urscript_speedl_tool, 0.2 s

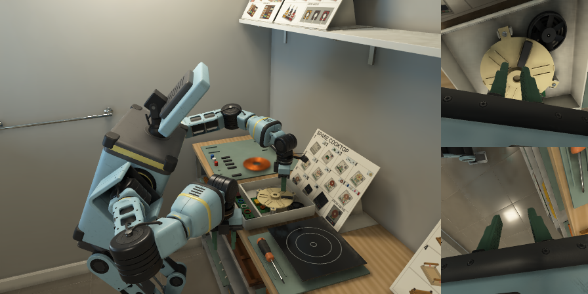R -17 705 806, -1 100 1, 100 1 1, 44. L 244 768 1236, 0 100 1, -20 1 -98, 22. Base. Camera 855, -2 42 91, 100 4 0

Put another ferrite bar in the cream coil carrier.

speedl(in_tool([0.000, 0.000, 0.000, 0.00, 0.00, 0.00]), a=5) # right
rq_move(153) # right
speedl(in_tool([-0.158, -0.142, -0.016, 0.01, 0.01, -0.31]), a=5) # left
rq_move(205) # left
set_base([0.000, 0.000, 0.00])
